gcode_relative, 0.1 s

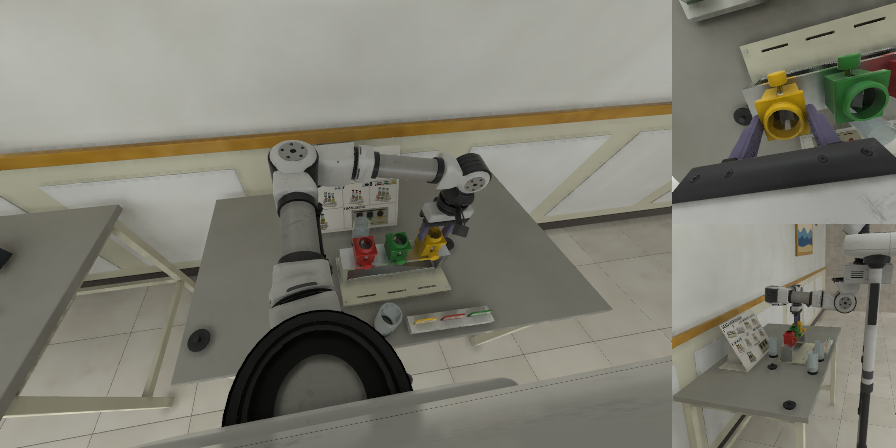R 571 -342 178, 0 0 -100, 0 100 0, 59. Base. Head -8 52. Camera 244 -11 709, 61 -9 -79, -15 -99 0

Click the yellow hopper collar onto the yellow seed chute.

G91 G1 X0.0 Y-0.2 Z-2.2 A0.0 B0.0 C0.0 S50.1
